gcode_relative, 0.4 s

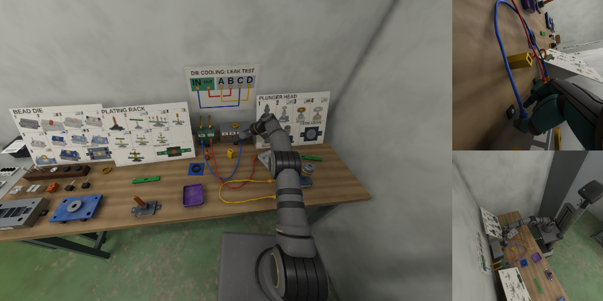R 663 114 56, 47 14 -87, -30 96 0, 13, tips 13 21 104, 13 57 105, 5 36 62. Base. Head 3 47. Camera 20 164 661, 68 4 -74, 6 -100 0

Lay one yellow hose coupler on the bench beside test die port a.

G91 G1 X-11.2 Y-4.3 Z19.9 A-0.3 B0.0 C-0.8 S12.5
